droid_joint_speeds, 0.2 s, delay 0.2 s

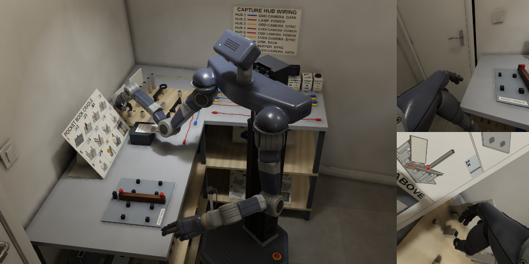R joints 55 45 24 67 -24 -65 -33, 253 -784 81, -38 -27 -88, 58 -81 0, 38, tips 15 21 124, 24 73 125, 6 73 126, -10 40 66, -22 39 60. L joints 52 17 -36 105 56 -74 -8, 502 174 117, 15 -57 -80, -95 15 -28, 96, tips 15 12 123, 23 -106 124, 6 -106 125, -10 -40 66, -21 -39 60. Torso joints 557. Base. Camera 925 1011 1260, -44 -67 -60, -82 57 -5

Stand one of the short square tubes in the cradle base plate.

[0.08, -0.04, 0.02, -0.18, 0.00, 0.21, 0.02, 0.61, 0.000, 0.000, 0.000, 0.000, 0.000, 0.000, 0.000, 0.000, 0.000, 0.000, 0.000, 0.000, 0.000, 0.000, 0.000, 0.00, 0.00, 0.00, 0.00, 0.00, 0.00, 0.00, 0.00, 0.000, 0.000, 0.000, 0.000, 0.000, 0.000, 0.000, 0.000, 0.000, 0.000, 0.000, 0.000, 0.000, 0.000, 0.000, 0.000, 0.000, 0.000, 0.00]
